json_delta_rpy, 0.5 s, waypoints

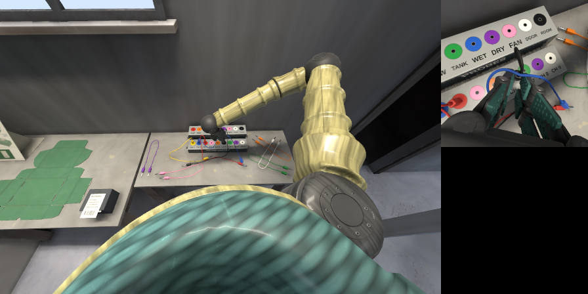R 605 -342 130, 17 -43 -89, -94 -34 -1, 13. Base. Head -30 54. Camera 114 -37 841, 50 -29 -81, -51 -86 0

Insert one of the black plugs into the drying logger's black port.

{"arm": {"position": {"x": 9.5, "y": -2.0, "z": -15.1}, "rotation": {"roll": -1.4, "pitch": -0.2, "yaw": 1.2}, "grip": 0.00}, "base": {"forward": 0.2, "left": 0.0, "turn_left": 0.0}, "head": {"pan": 0.2, "tilt": -0.1}}
